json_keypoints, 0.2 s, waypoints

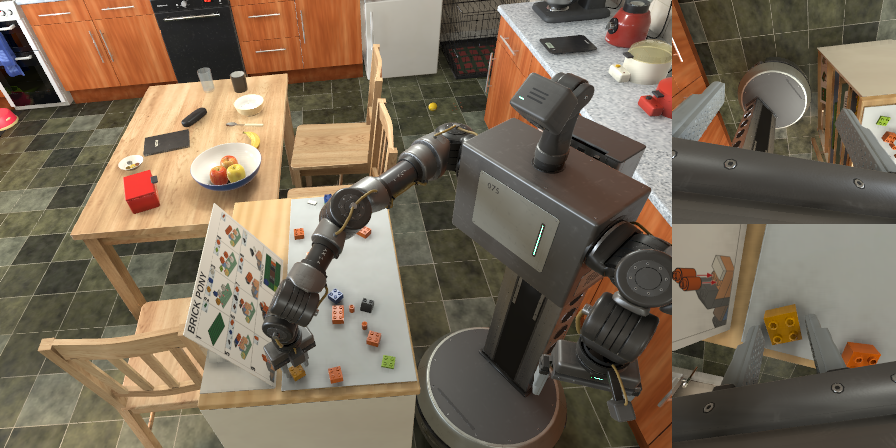R 673 -130 42, 0 -1 -100, -100 0 0, 41. L 351 339 302, 0 0 -100, 64 -77 0, 110. Base. Camera 831 449 1078, -34 -63 -69, -84 54 -8
{"right": {"points": [673.8, -129.5, 161.9, 704.2, -130.2, 41.8, 642.7, -130.1, 42.0]}, "left": {"points": [351.0, 339.1, 421.9, 392.0, 288.8, 301.9, 309.2, 389.0, 301.9]}, "base": [0.0, 0.0, 0.000]}

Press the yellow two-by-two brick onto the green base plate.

{"right": {"points": [674.3, -128.2, 151.9, 704.7, -129.2, 31.8, 643.2, -129.1, 31.9]}, "left": {"points": [351.1, 339.7, 421.7, 392.2, 289.4, 301.7, 309.3, 389.5, 301.7]}}
